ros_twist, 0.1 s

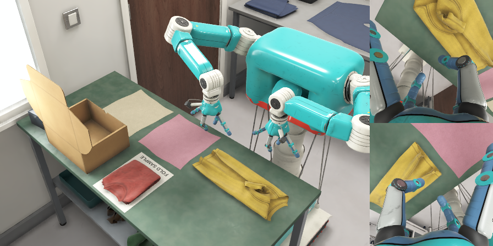R 410 -146 179, 0 0 -100, -100 -1 0, 36, tips 0 -25 123, 96 0 108, 0 25 123, -95 0 110. L 340 108 180, 1 0 -100, 100 0 1, 37, tips 0 25 123, 97 0 108, 0 -25 123, -92 0 112. Base. Camera 1369 677 1257, -54 -54 -64, -69 72 -3

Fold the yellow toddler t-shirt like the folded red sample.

right_twist: {linear: {x: 0.000, y: 0.000, z: 0.000}, angular: {x: 0.00, y: 0.00, z: 0.00}}
right_gripper: {position: 0.036}
right_thumb: {thumb_x: 0.000, thumb_y: 0.000, thumb_z: 0.000}
right_index: {index_x: 0.000, index_y: 0.000, index_z: 0.000}
right_middle: {middle_x: 0.000, middle_y: 0.000, middle_z: 0.000}
right_ring: {ring_x: 0.000, ring_y: 0.000, ring_z: 0.000}
left_twist: {linear: {x: 0.000, y: 0.000, z: 0.000}, angular: {x: 0.00, y: 0.00, z: 0.00}}
left_gripper: {position: 0.036}
left_thumb: {thumb_x: 0.000, thumb_y: 0.000, thumb_z: 0.000}
left_index: {index_x: 0.000, index_y: 0.000, index_z: 0.000}
left_middle: {middle_x: 0.000, middle_y: 0.000, middle_z: 0.000}
left_ring: {ring_x: 0.000, ring_y: 0.000, ring_z: 0.000}
cmd_vel: {linear: {x: 0.000, y: 0.000}, angular: {z: 0.00}}
